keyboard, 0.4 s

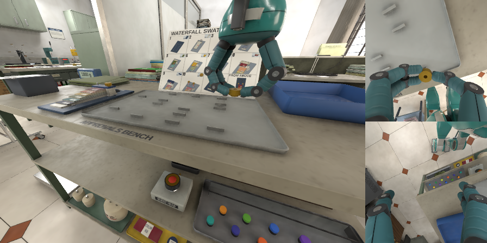R 308 -118 -108, 0 100 -1, -74 1 67, 126, tips 0 -75 146, 12 74 147, -12 74 147. L 102 63 234, 1 100 0, 70 0 -72, 16, tips 0 18 128, 12 -15 130, -12 -15 130. Base. Camera 138, 0 45 89, 100 0 0

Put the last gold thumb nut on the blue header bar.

L> a63 f1 w40 q36 x15
